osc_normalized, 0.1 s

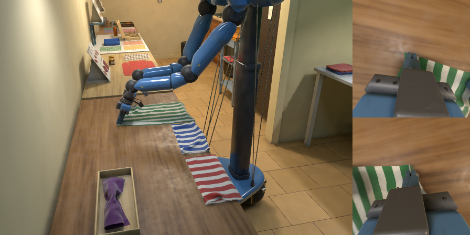R 634 -109 818, 41 0 -91, 0 -100 0, 3. L 682 92 818, 41 -1 -91, 0 -100 1, 3. Base. Camera 660 1637 1540, -18 -89 -42, -98 20 -2

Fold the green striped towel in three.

[-0.002, 0.009, 0.000, 0.000, 0.000, 0.000, 0.92, 0.000, 0.000, 0.000, 0.000, 0.000, 0.000, 0.92, 0.000, 0.000, 0.000]
